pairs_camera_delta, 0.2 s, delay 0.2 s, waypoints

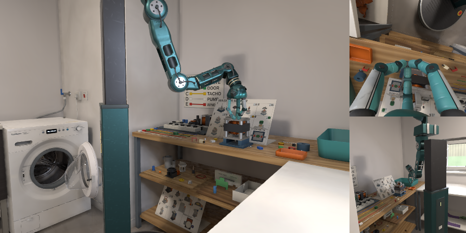R 310 1 1093, 2 99 15, -56 -11 82, 6, tips 0 -12 152, 9 5 152, -10 6 152. Base. Camera 296, 0 -99 -10

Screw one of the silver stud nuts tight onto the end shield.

position x=-1 y=+0 z=-1 rotation rx=+0.1 ry=+0.0 rz=+0.3 grip=-6 thumb thumb_x=+0 thumb_y=+6 thumb_z=-2 index index_x=-7 index_y=-4 index_z=-4 middle middle_x=+7 middle_y=-4 middle_z=-4 | base forward=+1 left=+0 turn_left=+7.4
